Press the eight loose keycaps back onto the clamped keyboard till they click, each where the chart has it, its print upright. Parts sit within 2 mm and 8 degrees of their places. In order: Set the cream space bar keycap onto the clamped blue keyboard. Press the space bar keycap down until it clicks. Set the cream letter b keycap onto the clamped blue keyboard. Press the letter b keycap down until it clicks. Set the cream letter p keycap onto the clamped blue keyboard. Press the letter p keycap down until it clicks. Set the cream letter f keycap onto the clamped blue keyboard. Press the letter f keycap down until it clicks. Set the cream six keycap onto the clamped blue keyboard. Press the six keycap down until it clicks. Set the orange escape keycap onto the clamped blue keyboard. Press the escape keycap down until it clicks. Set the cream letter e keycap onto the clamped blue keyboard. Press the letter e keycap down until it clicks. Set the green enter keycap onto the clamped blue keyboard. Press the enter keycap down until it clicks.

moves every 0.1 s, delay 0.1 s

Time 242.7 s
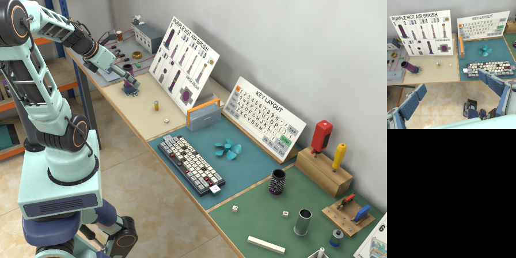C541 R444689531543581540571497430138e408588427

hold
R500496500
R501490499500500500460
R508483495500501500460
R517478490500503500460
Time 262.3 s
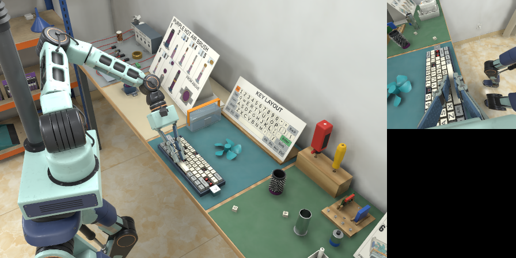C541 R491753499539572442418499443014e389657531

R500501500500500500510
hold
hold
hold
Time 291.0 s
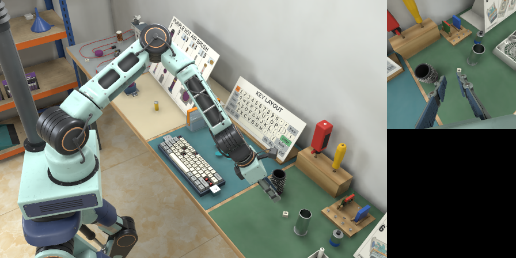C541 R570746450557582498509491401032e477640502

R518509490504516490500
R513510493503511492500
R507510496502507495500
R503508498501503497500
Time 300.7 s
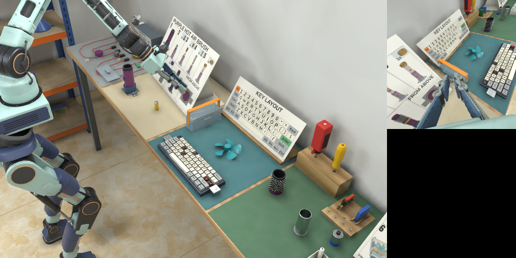C541 R492721563568572488483500402014e377620601

R502502450500522501500
R503500450500522500500
R504498447500523499500
R503506445500524500500
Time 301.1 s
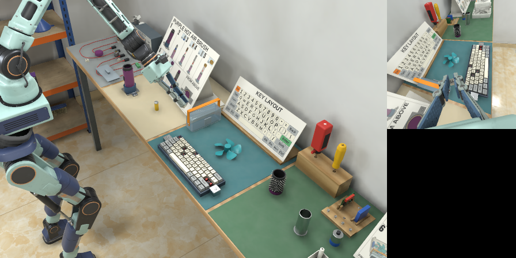C541 R493722541561571465450500413014e388610582

R502515446501523501500
R503525450501521501500
R503534456500519500500
R502538468499514500500
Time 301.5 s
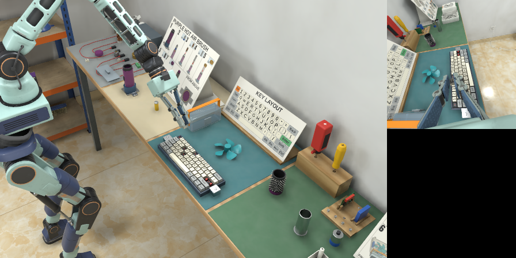C541 R494730518545573448424500435014e402614569

R502537480500509499500
R501532489500505499500
R500526495
R500518499500500500500
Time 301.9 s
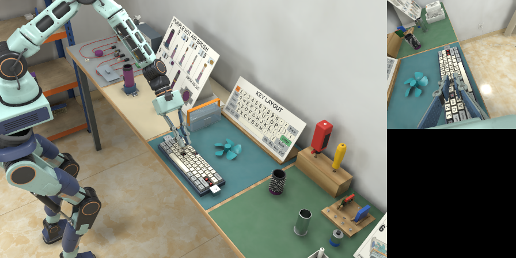C541 R495745510538572442417500445014e413627571

R500510500
R500505500
hold
hold
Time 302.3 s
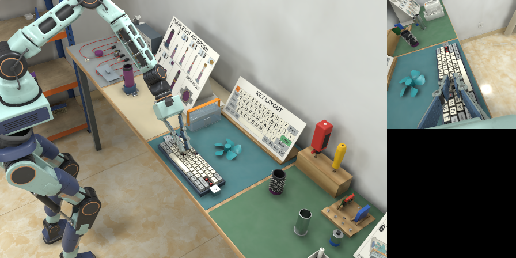C541 R495749510538572442417500445014e415632573

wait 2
R498503502
R496507503499499500500
R496509503
R497509502499499501500
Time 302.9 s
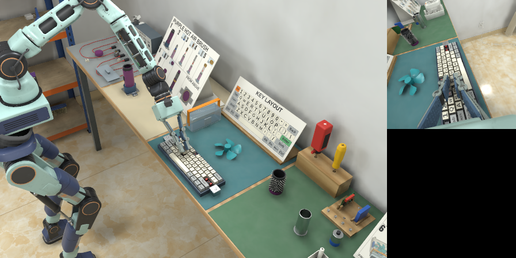C541 R494751510539572442417500444014e415633574

R499507501
R500505501
hold
R500501500500500500510
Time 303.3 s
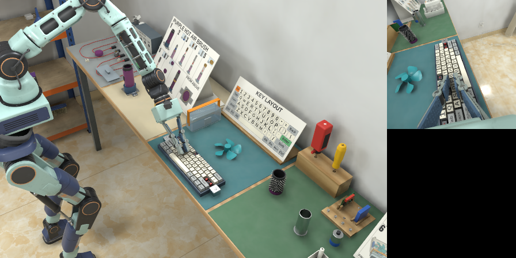C541 R494754511539572442418499443014e416636576

R500501500500500500509
R500501500
hold
hold
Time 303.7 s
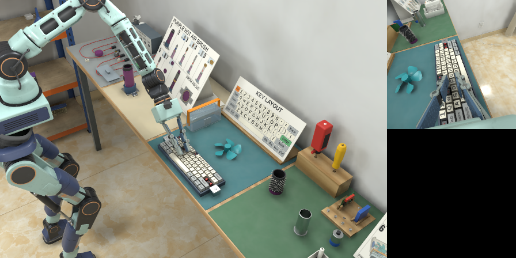C541 R493754511539571442417499444023e416636577

R500499500
R500497500
R500496500
R500497500
hold
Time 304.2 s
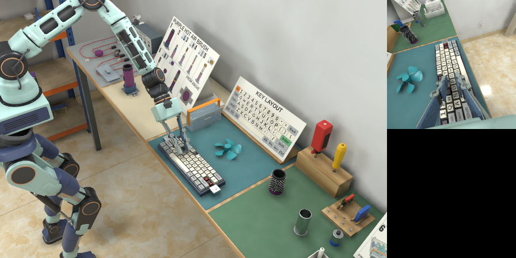C541 R493753511539571442418499443023e415635576

R500499499
hold
hold
R501501500500500500484
R501502500
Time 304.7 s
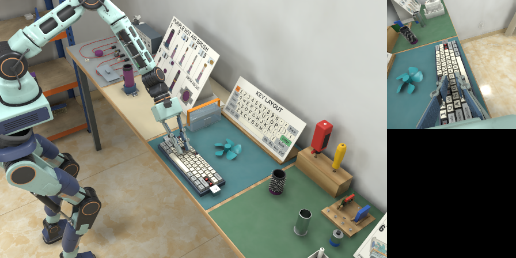C541 R493752511539572442418499443023e415634576

R500503499
R500503499
R500503500
R500504501
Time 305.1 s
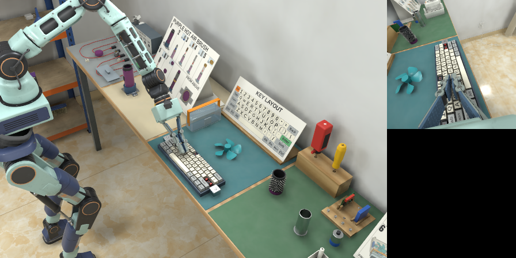C541 R494753511539572442418499443005e416635576

R500504501
R500506501500499500497
R500508501
R500511501
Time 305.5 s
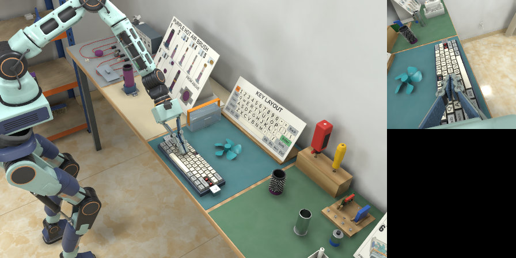C541 R494754510539571442418499443001e416637577

R500512501
R500513501
R500513501501500501500
hold
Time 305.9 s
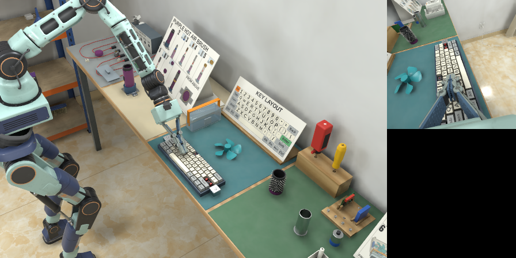C541 R494754510540570441418499443000e416638579

hold
R500507502
R500499502502500502526
R497485505501499501500
